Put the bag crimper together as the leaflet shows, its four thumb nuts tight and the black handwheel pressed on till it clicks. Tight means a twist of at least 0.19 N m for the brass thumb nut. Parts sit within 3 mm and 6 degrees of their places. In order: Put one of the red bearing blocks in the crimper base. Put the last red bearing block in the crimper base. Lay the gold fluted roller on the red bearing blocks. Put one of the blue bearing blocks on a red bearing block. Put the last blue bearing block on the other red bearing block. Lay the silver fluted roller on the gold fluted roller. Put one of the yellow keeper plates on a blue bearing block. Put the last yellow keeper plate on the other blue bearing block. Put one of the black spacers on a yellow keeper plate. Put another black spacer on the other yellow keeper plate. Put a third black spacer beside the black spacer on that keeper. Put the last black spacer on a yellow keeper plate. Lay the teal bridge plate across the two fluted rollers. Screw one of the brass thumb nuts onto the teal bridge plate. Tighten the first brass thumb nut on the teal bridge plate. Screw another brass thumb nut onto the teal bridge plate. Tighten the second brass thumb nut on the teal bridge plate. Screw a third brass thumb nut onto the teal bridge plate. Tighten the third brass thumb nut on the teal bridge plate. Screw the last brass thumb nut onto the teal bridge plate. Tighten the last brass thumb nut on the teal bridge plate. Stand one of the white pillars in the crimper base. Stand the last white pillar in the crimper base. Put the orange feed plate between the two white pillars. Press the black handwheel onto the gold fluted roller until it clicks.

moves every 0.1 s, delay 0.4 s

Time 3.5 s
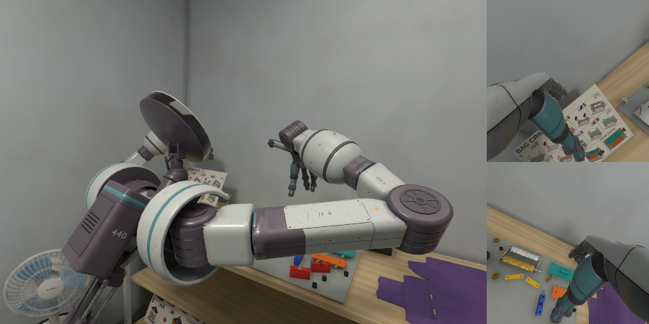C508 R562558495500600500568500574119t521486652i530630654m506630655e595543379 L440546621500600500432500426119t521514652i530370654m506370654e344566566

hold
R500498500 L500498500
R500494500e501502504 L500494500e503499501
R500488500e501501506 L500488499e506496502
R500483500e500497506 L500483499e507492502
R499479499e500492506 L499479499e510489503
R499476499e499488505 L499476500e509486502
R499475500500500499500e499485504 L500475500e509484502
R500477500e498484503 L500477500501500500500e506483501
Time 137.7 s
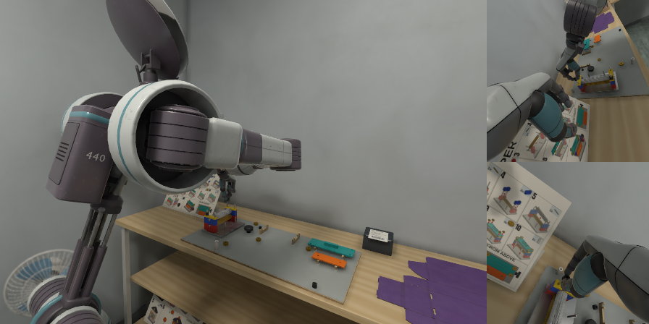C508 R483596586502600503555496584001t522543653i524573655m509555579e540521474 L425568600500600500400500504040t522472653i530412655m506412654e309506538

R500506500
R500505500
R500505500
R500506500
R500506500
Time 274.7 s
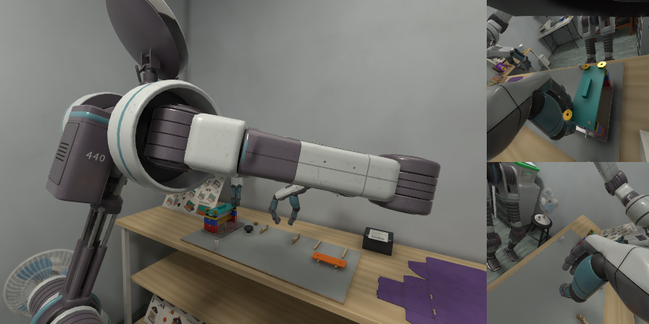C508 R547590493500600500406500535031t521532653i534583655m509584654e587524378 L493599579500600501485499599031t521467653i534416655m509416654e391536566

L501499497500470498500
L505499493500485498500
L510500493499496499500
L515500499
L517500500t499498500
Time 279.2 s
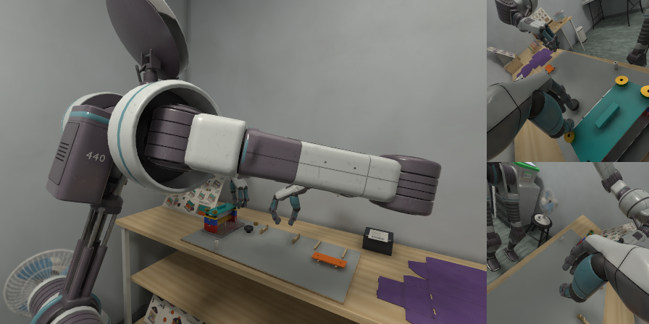C508 R547590493500600500406500535031t521532653i534583655m509584654e587524378 L495599570500600501436499577022t523459652i534416655m509416654e374535565

L505500508t493506500
Lt493502500
Lt494499500
Lt496497500
Lt499496500
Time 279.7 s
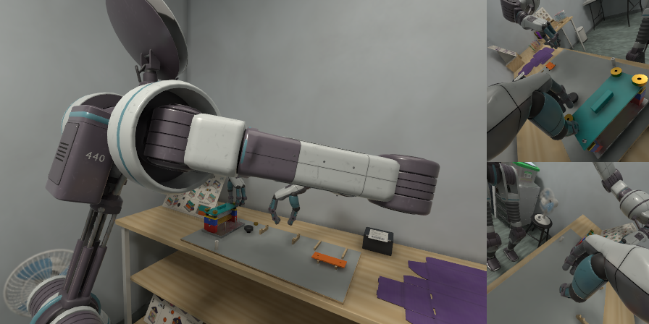C508 R547590493500600500406500535031t521532653i534583655m509584654e587524379 L494600577500600500436499577036t525472654i534416655m509416654e376535565

Lt500495499
L500500501t501495499
Lt501495499
L506499502499500499500t502495499
L513499503
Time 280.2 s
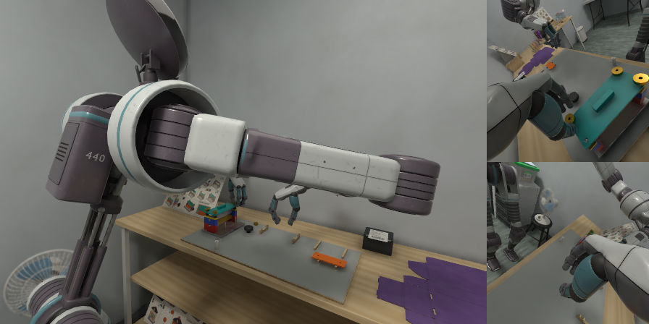C508 R547590493500600500406500535031t521532653i534583655m509584654e587524378 L494600577500600501436499577034t519470654i534416655m509416654e376535565

L517500498500500500500t501495499
L517500491
L512500484t501494499e506499501
L505500480t502494499e499498500
L495500481t504494500e490499499
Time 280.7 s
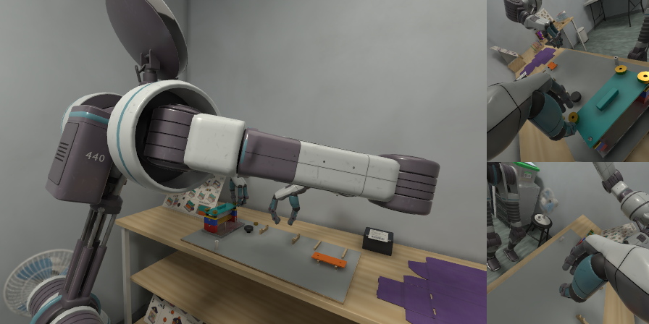C508 R547590493500600500406500535031t521532653i534583655m509584654e587524378 L498599578500600500436500577033t521470653i534416655m509416654e380536566

L486500485e483499499
L480502493t504500501e480499499
L480501503t503503501e482498498
L485501511t502505501e488498499
L490502517t500508501
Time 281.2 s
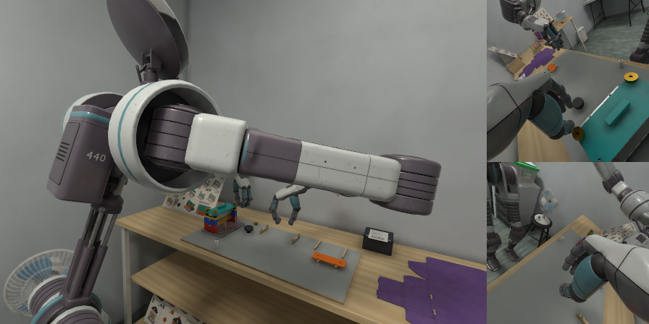C508 R547590493500600500406500535031t521532653i534583655m509584654e587524378 L500599570500600501436500577025t521462652i534416655m509416654e378536566

L498502518t497510501
L506500518t495511501
L513500514t493508501
L517500508t493504500
L518500499t494500500
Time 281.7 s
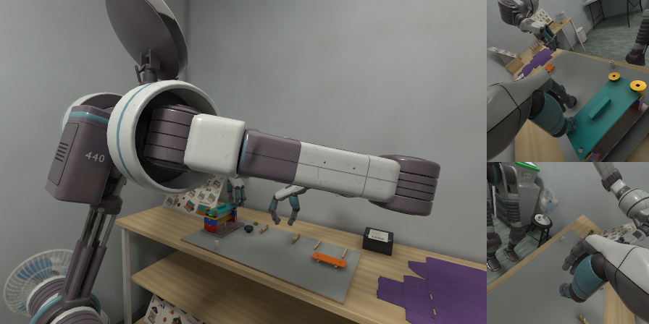C508 R547590493500600500406500535031t521532653i534583655m509584654e587524378 L493599575500600500436500577029t528466653i534416655m509416654e373535565

L516500491t498498500
L510500485t500496500
L503499482t502495500e498498500
L494500482t504495499e489497500
L487500486t504496499e483497499
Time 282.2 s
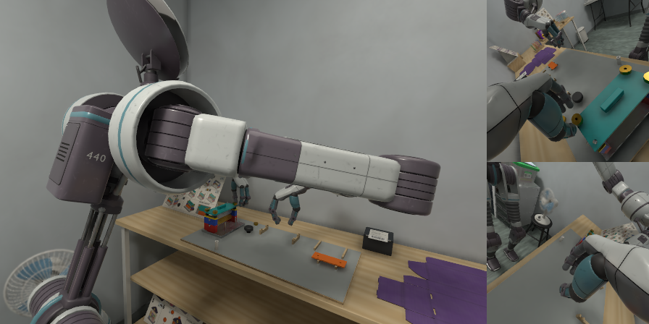C508 R547590493500600500406500535031t521532653i534583655m509584654e587524378 L501600576500600500436500577036t518472654i534416655m509416654e381536566

L480502493t508498500
L478500503t508502501
L482501511t506505502
L488502518t503509502
L498501520t500510502
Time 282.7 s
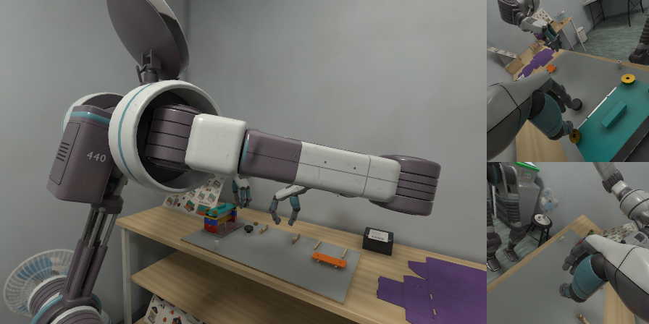C508 R547590493500600500406500535031t521532653i534583655m509584654e587523378 L498599569500600501436500577025t519461652i534416655m509416654e376535565

L506501518t497509502
L513500513t495506501
L517500507t494502500
L517500499t495500500
L516500492t496497499e512499501
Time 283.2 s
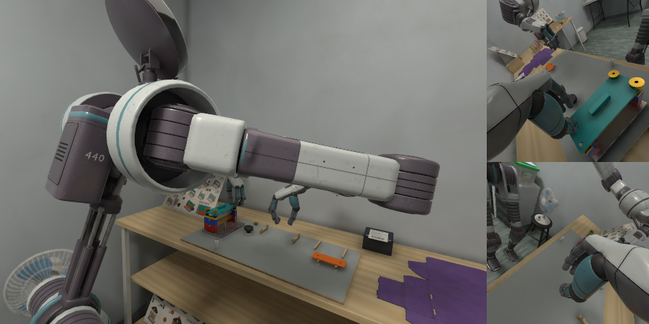C508 R547590493500600500406500535031t521532653i534583655m509584654e587524379 L493600576500600500436500577033t527469654i534416655m509416654e374535565

L511499485t498496499e506498501
L506499480t500494499e499499500
L495500480t502495499
L485501484t504495500
L478501493t505497500
